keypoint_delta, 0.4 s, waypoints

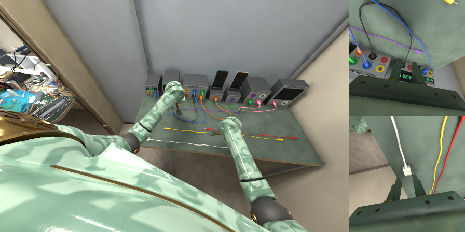R 317 613 235, 41 91 -5, 11 0 99, 30. L -3 532 482, -2 87 50, -100 1 -6, 26. Base. Head 27 54. Camera 657, 0 81 58, 100 0 0

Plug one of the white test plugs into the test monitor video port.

R495530504500499500500499500 L500500500 B500500500 E499500
